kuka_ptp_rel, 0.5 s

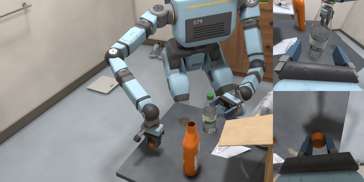R joints 71 52 -87 67 -96 74 -119, 686 -512 47, 0 0 -100, -70 -71 0, 38. L joints 30 -1 -42 78 -102 35 -58, 626 -158 101, 31 -94 -13, -95 -31 0, 94. Torso joints 230. Camera 1666 -702 979, -83 12 -54, 21 97 -11

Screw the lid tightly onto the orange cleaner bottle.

R: PTP_REL {A1 7.37, A2 -3.03, A3 1.89, A4 0.74, A5 -0.46, A6 7.49, A7 3.29}
R: GRIP(28.5)
